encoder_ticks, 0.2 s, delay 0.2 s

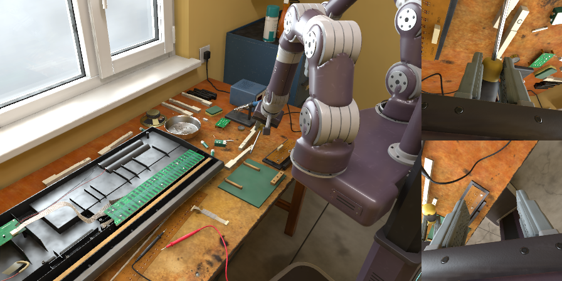R joints 15 15 20 102 0 43 -162, 421 -284 1041, 0 0 -100, -54 -84 0, 65. L joints -31 24 55 85 -1 -12 -29, 440 -39 871, 41 -25 -88, 82 52 23, 26. Torso joints 752. Base. Camera -272 793 1553, 63 -52 -57, -62 -79 4
2215,2219,2276,3204,2050,2542,203,65,1697,2318,2671,3019,2041,1906,1719,26,752,0,0,2048

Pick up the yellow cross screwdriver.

2200,2217,2276,3206,2049,2542,219,65,1693,2269,2741,3072,2040,1661,1806,0,751,0,0,2048
